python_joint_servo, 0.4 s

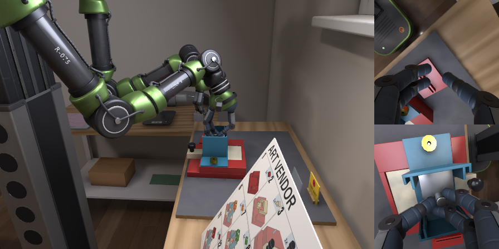R joints -45 20 90 -26 -91 -137, 466 110 120, -16 -7 -98, -98 9 15, 0, tips 0 -8 144, 12 16 147, -12 -1 143. L joints 14 -11 126 -20 -80 -151, 415 340 124, 0 -1 -100, 70 71 0, 16, tips 0 17 145, 12 -16 147, -12 -16 147. Torso joints 730. Base. Camera 481 -717 506, -13 91 -39, 99 12 -5
right.servo_j([-0.786, 0.341, 1.573, -0.452, -1.589, -2.387])
right.gripper.move(0.000)
right.move_thumb(0.000, -0.008, 0.144)
right.move_index(0.012, 0.016, 0.147)
right.move_middle(-0.012, -0.001, 0.143)
left.servo_j([0.239, -0.192, 2.201, -0.343, -1.400, -2.639])
left.gripper.move(0.016)
left.move_thumb(0.000, 0.017, 0.145)
left.move_index(0.012, -0.016, 0.147)
left.move_middle(-0.012, -0.016, 0.147)
torso.move(0.730)
base.move(0.000, 0.000, 0.000)

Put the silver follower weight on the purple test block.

right.servo_j([-0.787, 0.341, 1.571, -0.452, -1.589, -2.385])
right.gripper.move(0.015)
right.move_thumb(0.000, -0.018, 0.145)
right.move_index(0.012, 0.024, 0.146)
right.move_middle(-0.012, 0.016, 0.145)
left.gripper.move(0.015)
left.move_thumb(0.000, 0.017, 0.146)
